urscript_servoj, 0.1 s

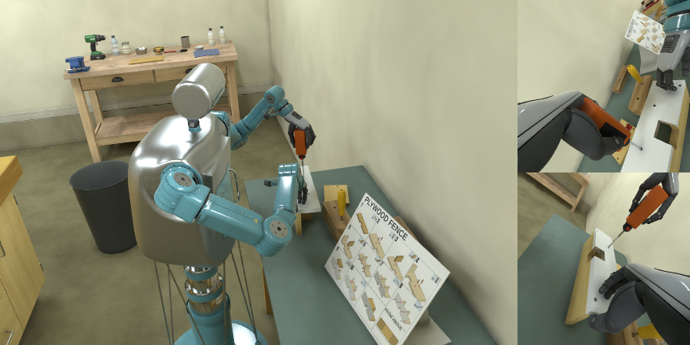R joints 62 1 -77 98 48 -68 14, 356 163 132, 1 2 -100, 26 97 2, 41, tips 15 19 124, 21 75 125, 5 74 125. L joints 1 53 39 133 74 -97 3, 359 392 272, 5 0 -100, -95 31 -5, 34, tips 24 -21 124, 22 -71 125, 4 -68 124. Torso joints 331. Base. Camera 489 -1272 1055, -16 87 -47, 99 14 -8
servoj([1.0856, 0.0091, -1.3355, 1.7031, 0.8352, -1.1900, 0.2457]) # right
rq_move(147) # right
set_thumb([0.015, 0.019, 0.124]) # right
set_index([0.021, 0.075, 0.125]) # right
set_middle([0.005, 0.074, 0.125]) # right
servoj([0.0241, 0.9316, 0.6784, 2.3269, 1.2985, -1.6959, 0.0597]) # left
rq_move(166) # left
set_thumb([0.024, -0.021, 0.124]) # left
set_index([0.022, -0.071, 0.125]) # left
set_middle([0.004, -0.068, 0.124]) # left
set_torso([0.331])
set_base([0.000, 0.000, 0.0000])

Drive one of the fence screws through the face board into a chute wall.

servoj([1.0871, 0.0000, -1.3435, 1.6820, 0.8401, -1.1968, 0.2392]) # right
rq_move(146) # right
set_index([0.021, 0.075, 0.126]) # right
servoj([0.0031, 0.9064, 0.6588, 2.3084, 1.2843, -1.6811, 0.0192]) # left
rq_move(205) # left
set_thumb([0.021, -0.068, 0.102]) # left
set_index([0.020, -0.038, 0.111]) # left
set_middle([0.005, -0.052, 0.118]) # left
set_torso([0.329])
